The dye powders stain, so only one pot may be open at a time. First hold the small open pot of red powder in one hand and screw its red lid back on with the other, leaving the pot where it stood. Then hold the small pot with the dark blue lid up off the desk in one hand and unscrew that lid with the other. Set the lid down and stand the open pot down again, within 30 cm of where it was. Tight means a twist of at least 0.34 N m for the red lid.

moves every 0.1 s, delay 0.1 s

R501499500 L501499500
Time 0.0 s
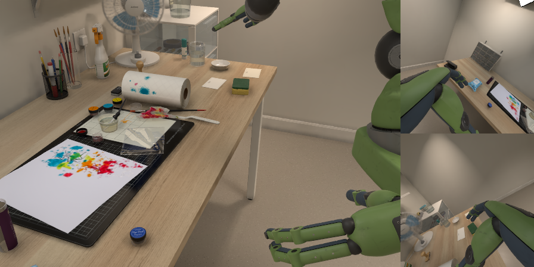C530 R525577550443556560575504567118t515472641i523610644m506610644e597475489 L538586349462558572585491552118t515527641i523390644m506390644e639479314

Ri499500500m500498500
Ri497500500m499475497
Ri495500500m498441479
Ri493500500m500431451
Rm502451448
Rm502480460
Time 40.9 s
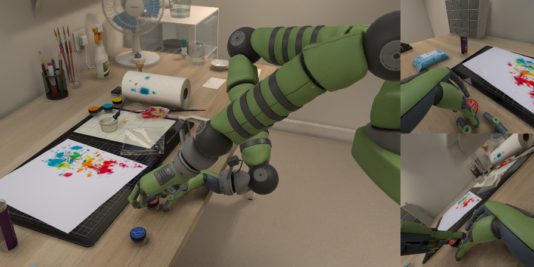C530 R478657444417529452450500587029t516509646i515573644m506534580e533583519 L472653439480588543584493554030t516492646i515428644m506466575e575544395

L503492497m500500503
R501497500501497499500 L504486494501501500500
R502495502502494499500 L505482491501503501500m500500503
R502493504505489498500 L504481488502508501500
R503491505507485497500 L504481487504513502500
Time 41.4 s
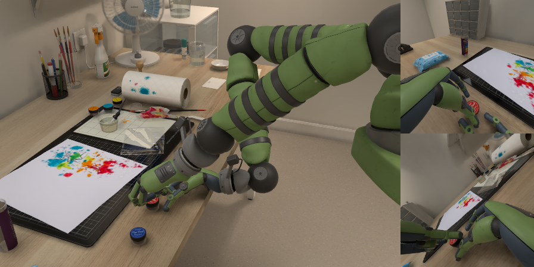C530 R478656444418530451448500586029t516509646i515573644m506534580e533581519 L473649437480588544584493553029t516492646i515428644m506466578e575541394

R502489506508482496500 L503484485505518502500m501500503
R501488506509480495500 L503487484506521503500e504493503
R499488506509479495500 L502487485506522503500e502498502
R496488506509479495500 L503488486507522503500e498501496
R493489506509479495500 L502487486507522503500
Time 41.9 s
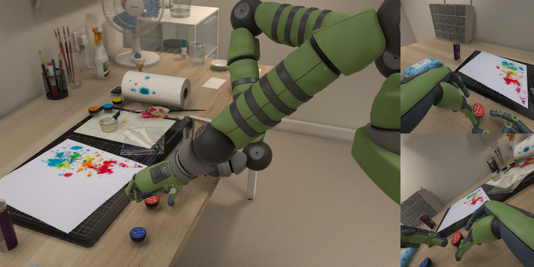C530 R479653446435540436429495570029t516509646i515573644m506534580e535563522 L474643432489584553595493531029t516492647i515428644m507466579e577535393

R491489505509479495500 L501487484507523503500
R491489504509479496500 L501487485507524504500
R492490504508480496500 L501487485507524503500
R493491504507484497500 L501488487507522503500
R495494503505489497500 L501489488506520503500
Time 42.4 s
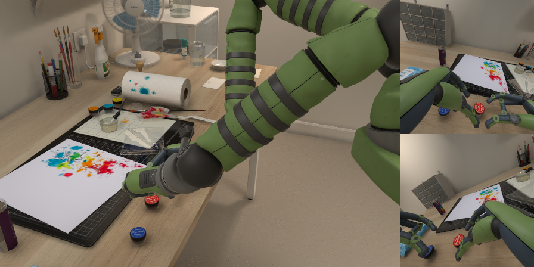C530 R477650447459553426411493544029t516509646i515573644m506534580e539544522 L475638427505578562600496497029t516492647i515428644m507466579e572536383

R498496501503494499500 L501491490505516502500
R500497500 L501493492504512502500
R501498500501499500500 L501495496502507501500
hold
hold
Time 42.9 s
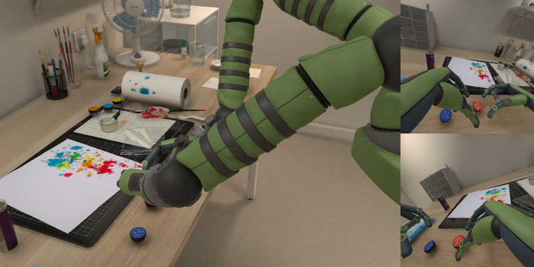C530 R476649448468557424406493535029t516509646i515573644m506534580e540539521 L475634423517574565597500475029t516492647i515428644m507466579e568541375

hold
R500500498i500499500 L502499499503498500500
R499502496 L503500499505496501500
R497505492 L504501500509492502500
R496508488 L505502500512489503500
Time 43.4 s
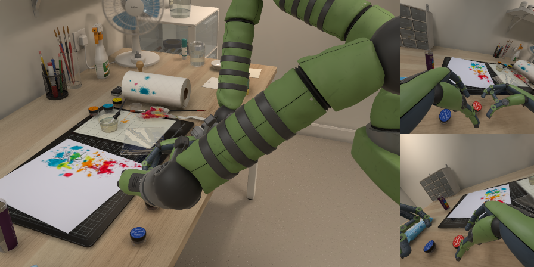C530 R476649447468557425406493534029t516509646i515572644m506534580e540539521 L476634424516573566597501476029t516492647i515428644m507466579e568541374

R495509485 L505502501516487504500e497499486
R495510485 L506503502518486504500
R495508488 L507503502519485504500
R497505491t498502500i500496500 L507504503519484504500
Rt498505500i500494500 L507504502518484504500
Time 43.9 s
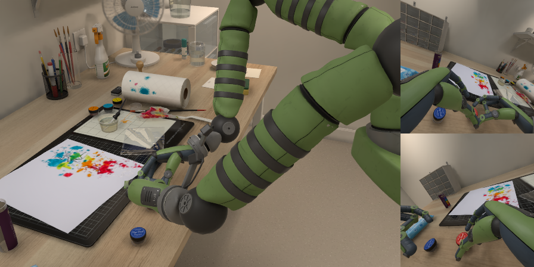C530 R473653442468557425406493534029t516509646i515572644m506534580e536544519 L476635425500557582599509494029t516491647i515428644m507466579e567539368

Rt499505500i500494500 L506504503518485504500
Rt499505500i500494500 L506504503518485504500
Rt499505500i500498500 L506504503519485504500
Rt499503501i501496499m500499501 L507504503519484504500e495522503
Rt499506501i501493498m501500498 L507504504519484505500
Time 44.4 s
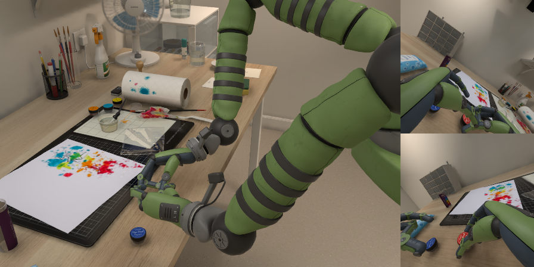C530 R473654441468557425406493534022t516513646i515566645m506534580e535545518 L477635427477533592597512519029t516491647i515428644m507466579e566545366

R501500500t499509501i501489496m501500496 L507505505518484504500
R501499500 L506504505518485504500
R501496500t499510500m500500496 L506504505518485504500
R501491499m500500496 L506504506519485504500
R500483499 L506504506519484505500
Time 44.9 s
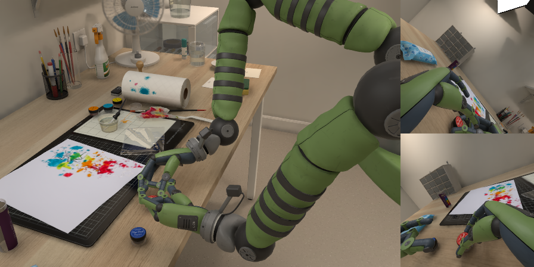C530 R473654441468557425406493534020t516514647i515564643m507535578e535545518 L478636429456507589589509544029t516491647i515428644m507466579e564555367

R499474499t499509501m500500496 L506504506519484505500
R497462500 L506504506518485504500
R496454500m501500496 L506503507517486504500
R495450500 L504502505513489503500
R494452499m501500496 L504502504510492502500
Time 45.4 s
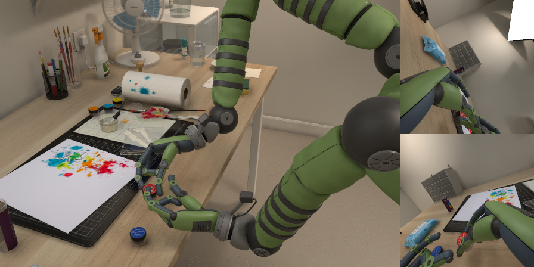C530 R472643441468557425406493535019t516515647i515564643m506535574e538534517 L479637431437482576577500564029t516491647i515428644m507466579e563568370

R495462499 L502500501506495501500
R496472499
R499484499m500500496 L501499500
R500492500
hold
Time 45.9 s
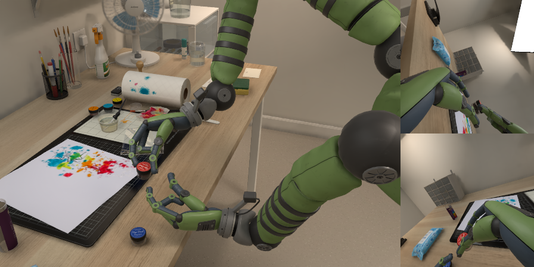C530 R469628441468557425406493535019t516515647i515564643m507535572e544521514 L479637431432474569572495569029t516492647i515428644m507466579e564574371

Ri501491498m500501496
hold
hold
hold
R501499500498500500500 L499498502t499502499i500497499
